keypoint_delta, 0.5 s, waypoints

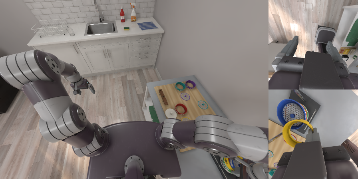R 546 645 -103, 17 98 -11, -60 1 -80, 4. L -358 572 357, 0 100 0, 100 0 6, 94. Base. Camera 804, 0 83 55, 100 0 0

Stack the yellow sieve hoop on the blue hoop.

R562503485498501492502500500 L501500500 B500500500
